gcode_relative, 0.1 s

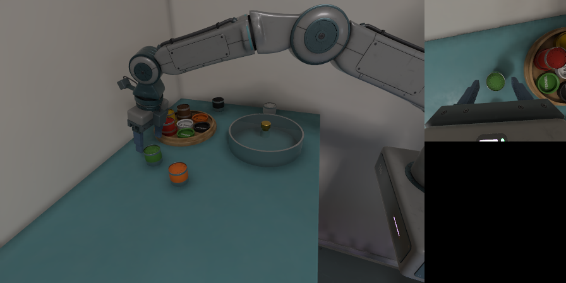R 796 127 938, 24 -2 -97, -7 -100 0, 72. Base. Camera 402 565 1294, 34 -76 -55, -92 -38 -5

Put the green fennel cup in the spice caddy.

G91 G1 X-0.2 Y0.0 Z-1.1
